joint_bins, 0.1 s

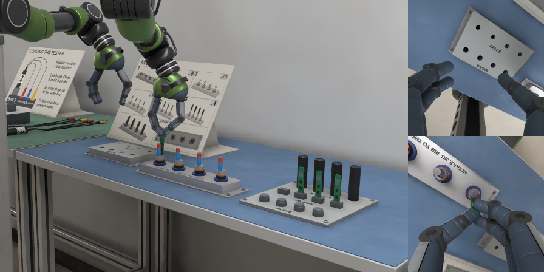R joints -40 21 58 -32 -86 -89, 468 57 110, -19 3 -98, -64 76 15, 0, tips 0 -4 143, 12 5 146, -12 2 145. L joints 21 2 92 40 -89 96, 485 300 167, 1 1 -100, 43 -90 0, 60, tips 0 39 146, 12 -38 147, -12 -38 147. Torso joints 836. Base. Camera -533 -1002 388, 72 66 -20, 68 -73 2

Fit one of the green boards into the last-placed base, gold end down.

127 127 129 126 129 129 0 128 128 128 128 128 128 128 128 128 128 128 128 128 128 128 122 128 128 128 128 128 128 128 128 128 128 128 128 128
